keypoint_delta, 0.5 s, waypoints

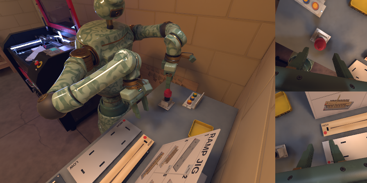R 1 408 362, 21 96 -19, -66 0 -75, 40. L 144 408 555, 0 100 0, -37 0 -93, 63. Base. Camera 576, -3 64 77, 100 4 0

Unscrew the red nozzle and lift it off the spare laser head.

R500500500 L501579502491501506510501496 B500500500
